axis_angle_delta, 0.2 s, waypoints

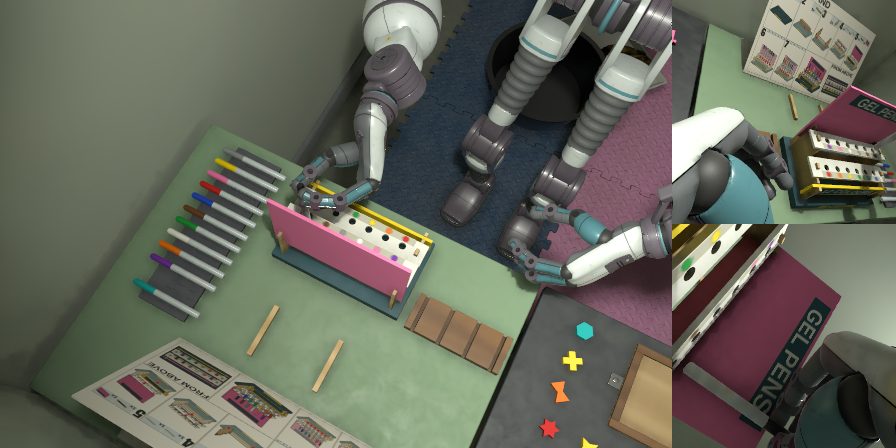R 613 -236 233, 88 -48 7, 48 88 2, 6, tips 22 44 153, 30 70 154, 6 70 154. L 441 87 163, -12 -88 -47, -95 -3 31, 40, tips 21 -28 153, 30 -88 155, 6 -88 154. Camera 927 47 1147, -30 -22 -93, -57 82 -1

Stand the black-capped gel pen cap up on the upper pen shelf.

right position: 0.1 -0.1 -0.3; rotation: -0.84 0.54 -0.01 2.5; gripper: 0.0; thumb: 0.2 2.3 -0.8; index: 0.0 -1.4 -0.5; middle: 0.1 -0.7 -0.3
left position: 0.0 -0.1 0.0; rotation: 0.70 -0.07 -0.71 0.2; gripper: 4.0; thumb: 0.0 0.1 0.0; index: 0.0 0.0 0.0; middle: 0.0 0.0 0.0
